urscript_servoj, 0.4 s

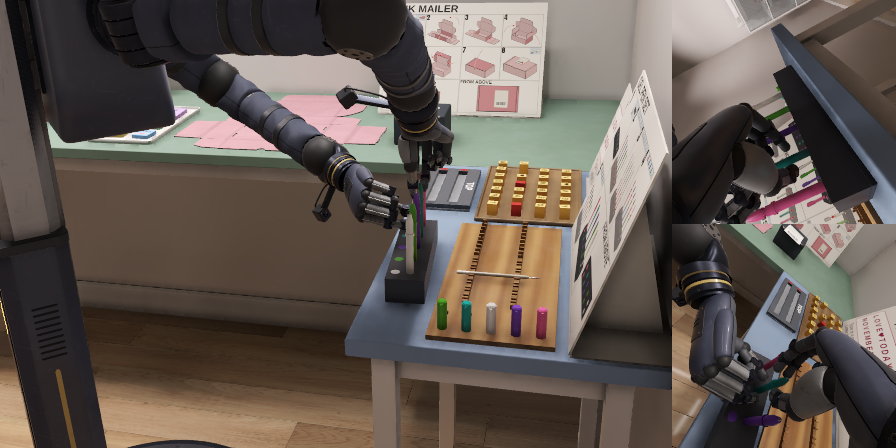R joints 105 65 -131 117 73 -25 14, 470 -225 130, 1 2 -100, 70 71 2, 20, tips 14 29 124, 23 64 125, 6 64 125, -10 40 66, -21 39 60. L joints 49 11 -92 81 -15 6 -17, 464 -216 70, 70 -66 -26, 69 72 0, 9, tips 15 -30 124, 16 -64 126, 7 -43 74, -10 -40 66, -21 -39 60. Torso joints 743. Base. Camera -205 -1308 615, 40 83 -39, 89 -45 -5
servoj([1.8239, 1.1305, -2.2879, 2.0482, 1.2765, -0.4365, 0.2417]) # right
rq_move(203) # right
set_thumb([0.014, 0.029, 0.124]) # right
set_index([0.023, 0.064, 0.125]) # right
set_middle([0.006, 0.064, 0.125]) # right
set_ring([-0.010, 0.040, 0.066]) # right
set_little([-0.021, 0.039, 0.060]) # right
servoj([0.8466, 0.1974, -1.6040, 1.4174, -0.2569, 0.1042, -0.3037]) # left
rq_move(232) # left
set_thumb([0.015, -0.030, 0.124]) # left
set_index([0.016, -0.064, 0.126]) # left
set_middle([0.007, -0.043, 0.074]) # left
set_ring([-0.010, -0.040, 0.066]) # left
set_little([-0.021, -0.039, 0.060]) # left
set_torso([0.743])
set_base([0.000, 0.000, 0.0000])

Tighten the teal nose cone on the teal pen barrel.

set_thumb([0.015, 0.030, 0.124]) # right
set_little([-0.021, 0.039, 0.059]) # right
servoj([0.8489, 0.1724, -1.6007, 1.3760, -0.2552, 0.1229, -0.3021]) # left
set_index([0.015, -0.063, 0.125]) # left
set_little([-0.021, -0.039, 0.059]) # left
